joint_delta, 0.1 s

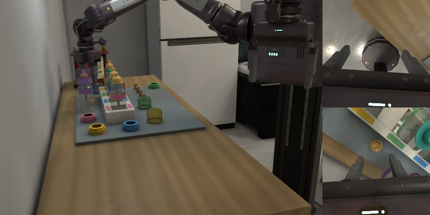R joints -33 135 -30 63 -30 60 -84, 399 -702 120, -1 0 -100, -10 100 0, 54. L joints 140 17 -125 90 -75 47 154, 502 104 230, 0 0 -100, 0 -100 0, 110. Torso joints 573. Base. Camera 1180 332 384, -73 -61 -30, -63 77 -3

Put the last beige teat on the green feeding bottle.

R477476520505515465510500 B500500500
